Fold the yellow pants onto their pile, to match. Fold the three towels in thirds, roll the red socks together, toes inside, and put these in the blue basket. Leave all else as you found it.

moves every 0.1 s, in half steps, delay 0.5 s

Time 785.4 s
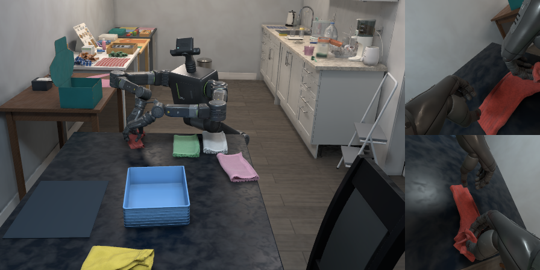C522 R413711785507599511447513416015t515532623i521563624m504561625r487561622l473563609e372653862 L411705744479598500598521501029t515475624i521431625m504431625r488431622l472429609e523662745

R497486493523500485500t500499500e508482487
R497486495525500484500t500498500i500502500r500501500l500502500
R497486495525500484500r500501500l500501500
R498486498523500485500t500496500i500504500m500503500r500503500l500504500
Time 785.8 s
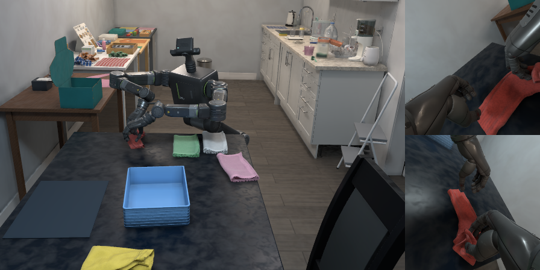C522 R413711784499600497447497416022t515528624i521565625m504565625r487565622l473567609e371655863 L411705744479598500598521501029t515475624i521431625m504431625r488431622l472429609e523662745

R502488502m500504500r500504500
R505492509500500498500
R506494513495500503500t500496500i500504500m500505500r500504500l500504500
R506494513493500503500m500503500
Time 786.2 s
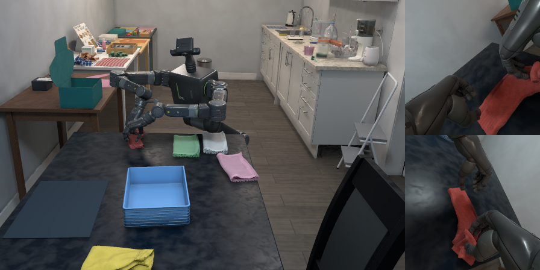C522 R412709784506599510447511416025t515527624i521567625m504567625r487567622l472569609e372652862 L411705744479598500598521501029t515475624i521431625m504431625r488431622l472429609e523662745

R506496511495500503500t500494500i500506500m500506500r500506500l500506500
R508496511495500503500t500497500i500503500m500502500r500503500l500503500
R508496511495500503500t500494500i500506500m500506500r500506500l500506500
R506494513493500503500t500497500i500502500m500502500r500502500l500502500
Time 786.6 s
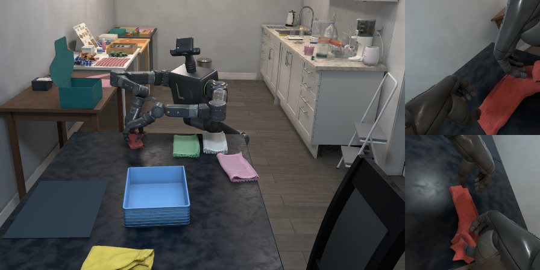C522 R413707784513597519448523418032t515523624i521570625m504570625r487571622l472573609e373651860 L411705744479598500598521501029t515475624i521431625m504431625r488431622l472429609e523662745

R506494513493500503500t501493500i500507500m500507500r500507500l500505500
R506496511495500503500l500505500
R505496507
Rt500498500
